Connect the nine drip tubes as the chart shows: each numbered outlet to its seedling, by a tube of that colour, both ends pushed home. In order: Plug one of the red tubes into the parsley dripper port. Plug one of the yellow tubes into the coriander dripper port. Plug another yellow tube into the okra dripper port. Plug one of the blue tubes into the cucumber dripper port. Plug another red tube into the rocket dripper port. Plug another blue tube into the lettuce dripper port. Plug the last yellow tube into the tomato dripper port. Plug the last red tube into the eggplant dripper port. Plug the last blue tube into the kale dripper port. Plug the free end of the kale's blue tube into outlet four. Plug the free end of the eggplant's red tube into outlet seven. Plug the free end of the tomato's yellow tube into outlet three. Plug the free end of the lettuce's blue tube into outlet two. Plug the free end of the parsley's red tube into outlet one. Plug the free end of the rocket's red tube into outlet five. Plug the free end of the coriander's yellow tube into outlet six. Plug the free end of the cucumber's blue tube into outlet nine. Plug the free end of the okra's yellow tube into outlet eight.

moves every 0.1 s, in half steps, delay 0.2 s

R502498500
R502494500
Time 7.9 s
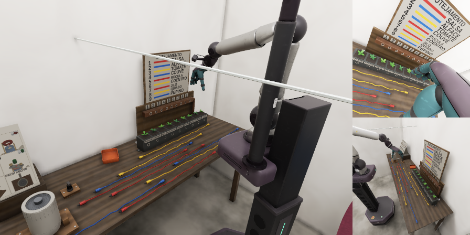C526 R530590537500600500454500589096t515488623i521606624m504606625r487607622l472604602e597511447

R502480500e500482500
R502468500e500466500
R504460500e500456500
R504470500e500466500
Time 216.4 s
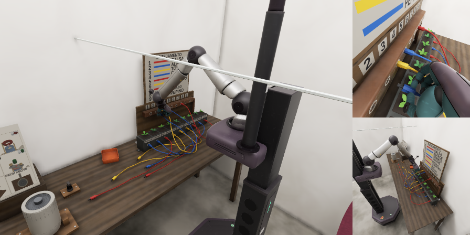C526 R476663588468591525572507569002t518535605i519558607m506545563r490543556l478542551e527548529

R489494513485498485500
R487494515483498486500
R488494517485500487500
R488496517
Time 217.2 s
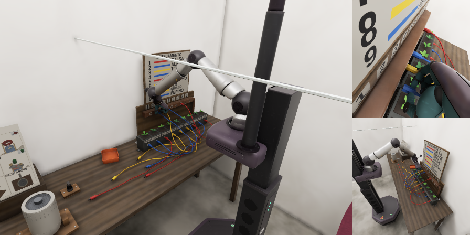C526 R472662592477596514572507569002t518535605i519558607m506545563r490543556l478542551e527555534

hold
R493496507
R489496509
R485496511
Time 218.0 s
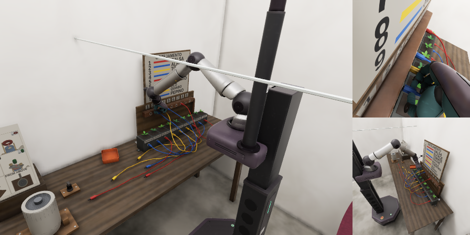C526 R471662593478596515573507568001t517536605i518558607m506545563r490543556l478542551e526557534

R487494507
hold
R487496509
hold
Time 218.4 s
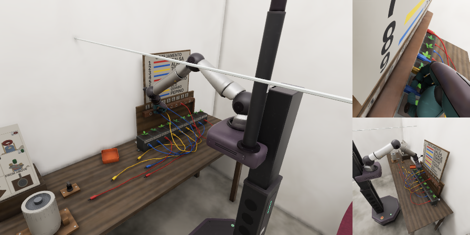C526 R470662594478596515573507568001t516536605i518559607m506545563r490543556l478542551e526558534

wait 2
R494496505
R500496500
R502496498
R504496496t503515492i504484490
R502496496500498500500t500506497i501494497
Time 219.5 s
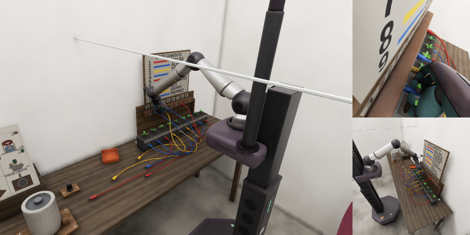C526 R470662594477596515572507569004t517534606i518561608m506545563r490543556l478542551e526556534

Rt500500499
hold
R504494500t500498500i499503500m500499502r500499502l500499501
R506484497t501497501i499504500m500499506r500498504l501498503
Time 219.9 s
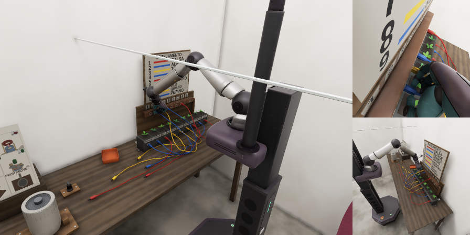C526 R470662594477596515572507569007t516532605i518562608m506545563r490543556l478542551e526556533

R509474493r500497505l501498506
R518466482500496500500i500501500m500500506r500499506l500499503
R527460469500490500500m500500506
R533460445502480500500r500500504l500500502
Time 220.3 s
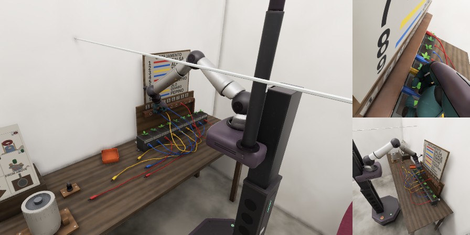C526 R471659592477596514572507569011t517529606i517566608m506544569r490540561l478540556e527553533

R531462419502474500500r500500502
R514478392502468500500r500500502
R493494378502466500500m500500501r500500502l500500502
R478506369502466498500
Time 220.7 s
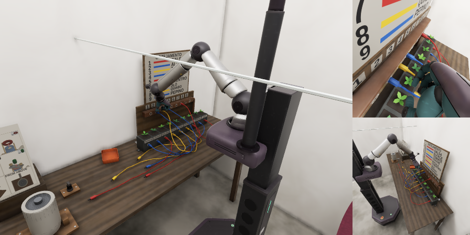C526 R475653580475596512561506579011t517529606i518566608m506544573r490541565l478540557e532540527

R472512368502466498500
R468516368500466500500l501499501
R464520371500466500500
R458526375500466500500
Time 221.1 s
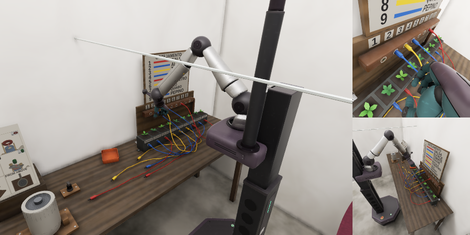C526 R470654557474596508544504590011t517529606i518566608m506544574r490541566l478540559e529536518

R453532378502466500500
R447540382502466502500
R443544387502466502500
R440550391502466500500e442542457
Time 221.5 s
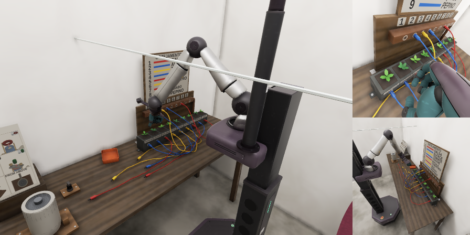C526 R462660536473596504525503597011t517529606i518566608m506544574r490540566l479539560e522538511

R436552393500466500500e442548455
R436554395500466502500
R434554396500466502500
R434554396502466502500
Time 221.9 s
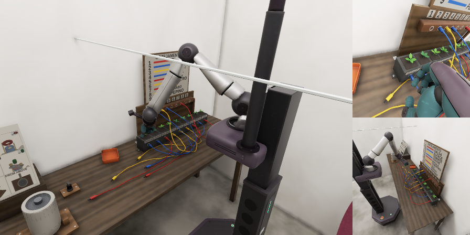C526 R450669517473596499505503600011t517529606i518566608m506544574r490540566l479539560e512545504

R434554396502466502500
R436554395502466502500
R436554395500466502500
R434552396500466502500
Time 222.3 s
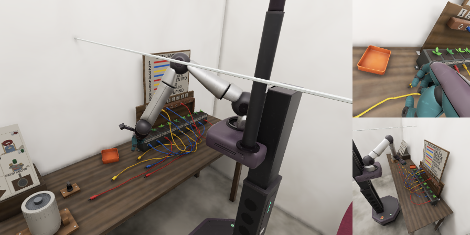C526 R438679499473596494484501599011t517529606i518566608m506544574r490540566l479539560e503556496

R434552396500466502500
R434554396500466502500
R434554396500466502500
R434554396500466504500
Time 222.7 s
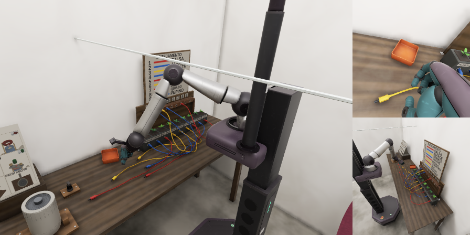C526 R426688481474596489465501594011t517529606i518566608m506544574r490540566l479539560e496568488

R434552396500468504500
R439550403500470504500
R446544413500472502500
R458534434500478502500
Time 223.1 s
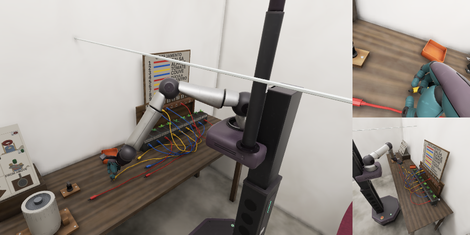C526 R414698463476596485447500585011t517529606i518566608m506544574r490540566l479539560e492582479

R469522453500484502500
R483512473500490502500
R493504485
R497502492500496502500
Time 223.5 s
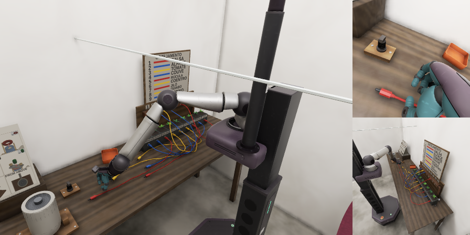C526 R408703453477596482438500578011t517529606i518566608m506544574r490540566l479539560e492591474

R497502492
R497502494
R497500494
R500498496
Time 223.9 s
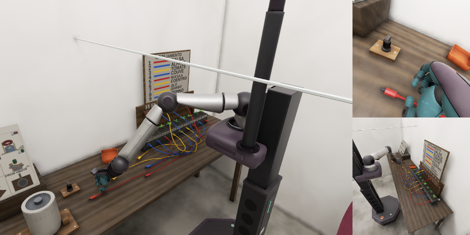C526 R407704452477596482437499577011t517529606i518566608m506544574r490540566l479539560e492592473

hold
hold
R497506492500498500500
R489514485498496500500
R482524476
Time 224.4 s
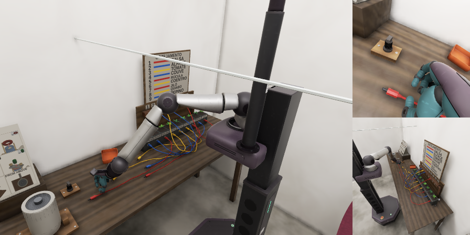C526 R406704451477596482437499577011t517529606i518566608m506544574r490540566l479539560e492593472

R477530474498496500500
R482532478
R489530485
R497526492
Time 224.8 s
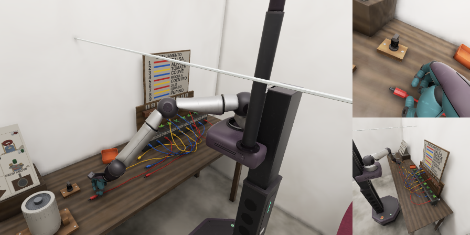C526 R403709447478596481435500576011t517529606i518566608m506544574r490540566l479539560e492602469

R500520498
R502514498
R502504500
R504500500
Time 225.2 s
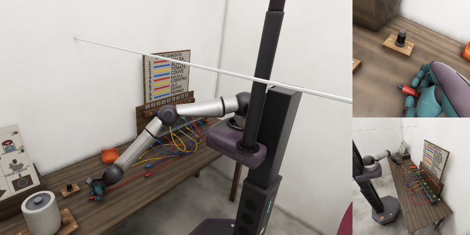C526 R401713446478596481434500576011t517529606i518566608m506544574r490540566l479539560e493607467

Rt500505500i500495500
hold
Ri501495500
Ri501495500
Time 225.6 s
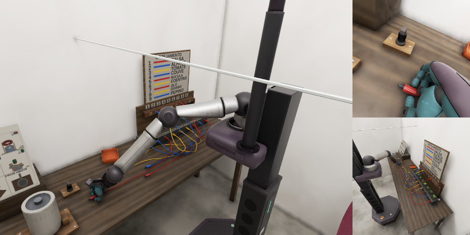C526 R401714446478596480434500576008t517531606i518563608m506544574r490540566l479539560e493607467

Rt500497500i500499499
Rt501505496i501492495m500500498r500500498l500500499
Rt503515491i503485490m500500497r500500497l500500497
Rt503522487i504481487m500500497l501500497
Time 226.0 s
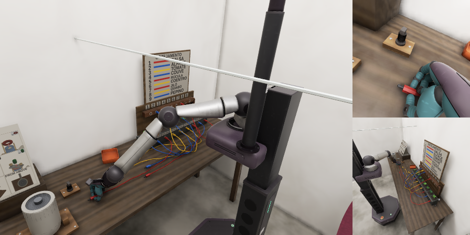C526 R401714446478596481434500576005t517532606i518560608m506544574r490540566l479539560e493607467

Rt503519489i504483489m500500497r500500497
Rt503521489i504481489m500500497r500500497l501501497
R502498500m500500497
Ri504480488m500500497r500500497
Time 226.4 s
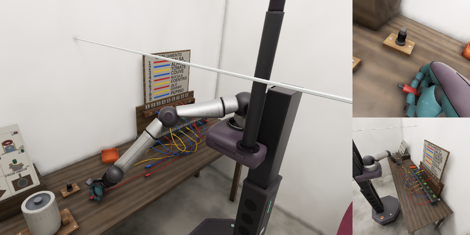C526 R401714446478596481434500576001t518535604i519558606m507544570r490540563l479539556e493607467

Rt503520487m500500497r500500497l500500498
hold
Rm500500497r500501497l500500498
hold
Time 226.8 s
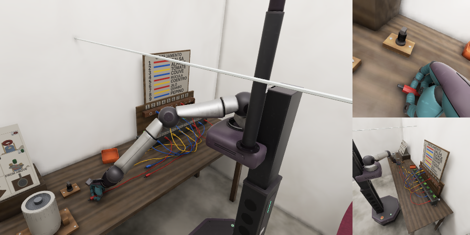C526 R401714446478596481434500576001t518535605i519558607m507544567r490540559l479540553e493608467

hold
Rm500501498r499501499l500501499
hold
R504496502
Rr500501499l500501499
hold
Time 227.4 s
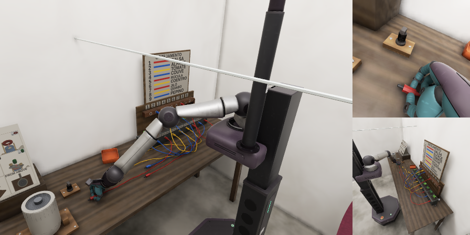C526 R401714446478596480434500576001t518535605i519558607m507545563r490542557l478541551e493608467

hold
R504480502
R508460503500502500500
R523438510498510500500
R544428518498518500500
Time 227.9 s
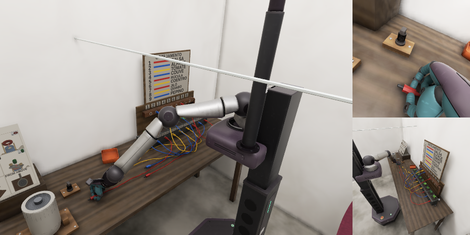C526 R402713446478596480435500576001t518535605i519558607m507545563r490542556l478542551e493604468

R573432533498526502500
R599442547498532502500e502390518
R616458556498536500500e506404520
R624468561498538500500
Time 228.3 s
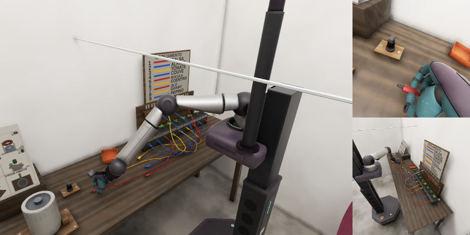C526 R409702450475595482443501582001t518535605i519558607m507545563r490542556l478542551e492587472

R626476563498536500500
R628478560498536500500
R628478560498536500500
R628478560498536500500
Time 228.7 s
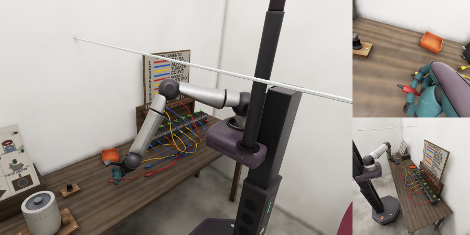C526 R430696460470595486462502592001t518535605i519558607m507545563r490542556l478542551e494573476

R628480560498536502500
R626480563498536502500
R626480563498536502500
R625478565498536502500
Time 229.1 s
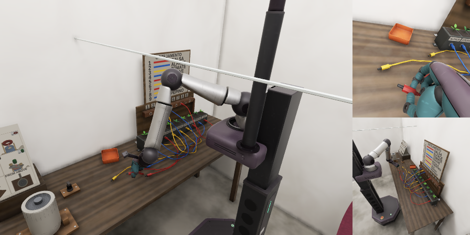C526 R451692470467594491482503598001t518535605i519558607m507545563r490542556l478542551e496564481

R625478565498536502500
R621478569498538502500
R617476573498538502500
R614476578500538502500
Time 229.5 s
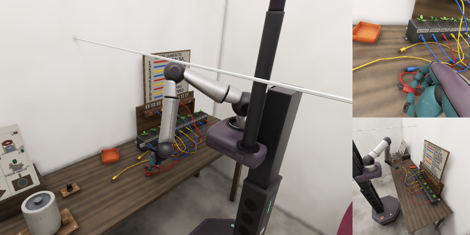C526 R472689481464593497503504600001t518535605i519558607m507545563r490542556l478542551e499558486

R610474582500536502500
R608472582500536502500
R606470585498536502500
R604468585498536502500
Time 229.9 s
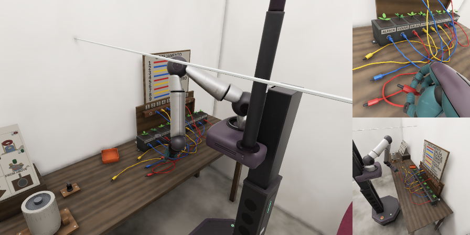C526 R492685495463593505525505597001t518535605i519558607m507545563r490542556l478542551e503554494

R604468585500536502500
R604466585500536502500
R602464585500536502500
R597462589500534502500
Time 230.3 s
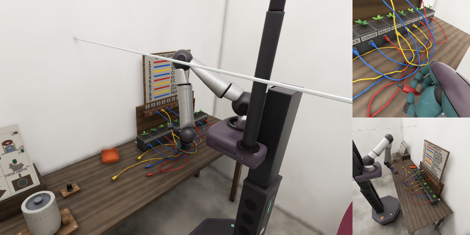C526 R509679510463592512545506589001t518535605i519558607m507545563r490542556l478542551e510548504

R581458597500534502500
R556454605502534502500
R512452609502528502500
R468452607502522502500
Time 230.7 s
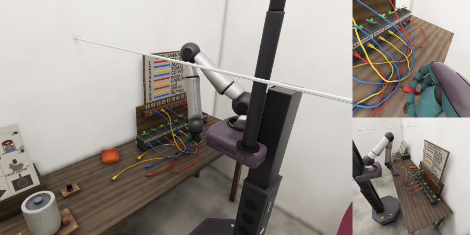C526 R525673526465592520562507578001t518535605i519558607m507545563r490542556l478542551e522539513

R428456595
R405462583500506500500
R392466574
R388470573
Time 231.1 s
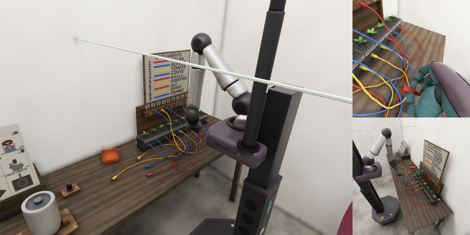C526 R519665544467591525571507570001t518535605i519558607m507545563r490542556l478542551e531530513

R386470571500500502500
R388470571
R388470571
R388472571
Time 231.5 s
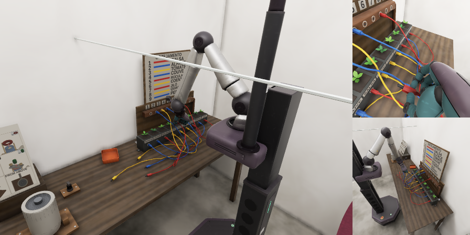C526 R499660557467591525572507569001t518535605i519558607m507545563r490542556l478542551e531532515

R388476571
R392484570
R409508563
R431532555
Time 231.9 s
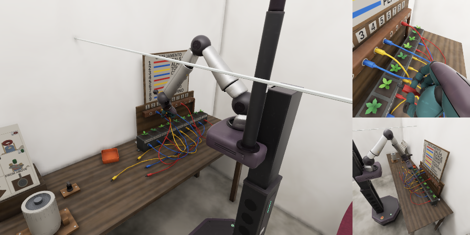C526 R480656569467591525572507569001t518535605i519558607m507545563r490542556l478542551e528538520

R455542538
R474536524
R491520511
R498508504
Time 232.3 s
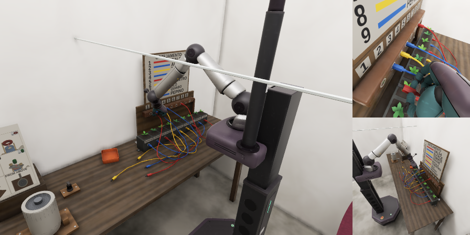C526 R468661579467591524572507569001t518535605i519558607m507545563r490542556l478542551e522548524

hold
hold
hold
hold
